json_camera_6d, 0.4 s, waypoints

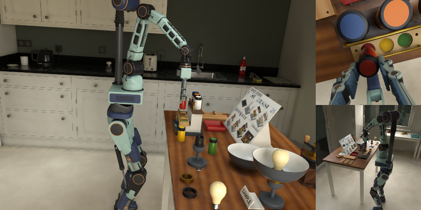R 155 -52 1707, -6 96 29, 1 29 -96, 38. Base. Camera 624, 6 -96 -29
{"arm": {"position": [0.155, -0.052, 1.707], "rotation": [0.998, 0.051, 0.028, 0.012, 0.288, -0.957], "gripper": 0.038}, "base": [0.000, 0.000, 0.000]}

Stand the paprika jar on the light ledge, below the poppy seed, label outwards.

{"arm": {"position": [0.158, -0.044, 1.709], "rotation": [0.998, 0.052, 0.028, 0.012, 0.289, -0.957], "gripper": 0.030}, "base": [0.000, 0.000, 0.000]}
